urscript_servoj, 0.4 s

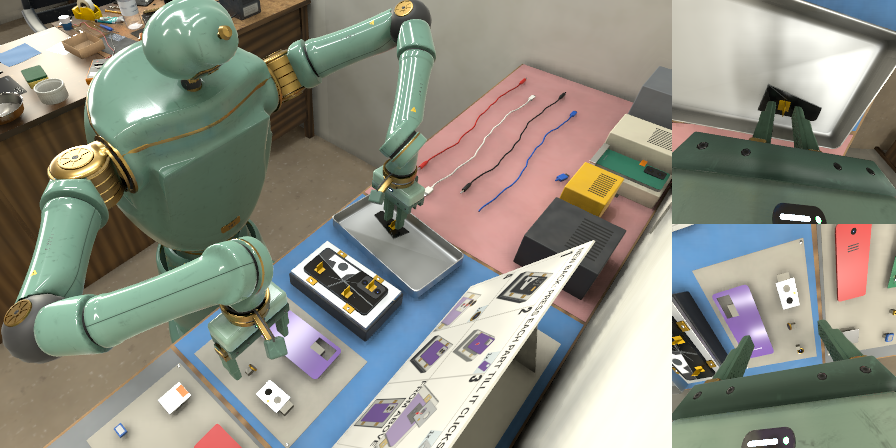R joints 107 43 -72 98 -140 136 4, 563 -225 111, 1 0 -100, 0 -100 0, 90. L joints 143 40 -133 115 129 -75 163, 506 215 27, 0 0 -100, -99 14 0, 24. Torso joints 155. Base. Camera 901 -401 790, -46 50 -73, 74 67 -1
servoj([1.8727, 0.7479, -1.2597, 1.7057, -2.4409, 2.3774, 0.0622]) # right
rq_move(46) # right
servoj([2.4976, 0.7034, -2.3259, 1.9988, 2.2472, -1.3037, 2.8389]) # left
rq_move(199) # left
set_torso([0.155])
set_base([0.000, 0.000, 0.0000])

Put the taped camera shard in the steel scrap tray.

servoj([1.8714, 0.7478, -1.2599, 1.7027, -2.4407, 2.3757, 0.0603]) # right
servoj([2.5732, 0.5972, -2.2643, 1.8959, 2.4441, -1.3984, 2.8505]) # left
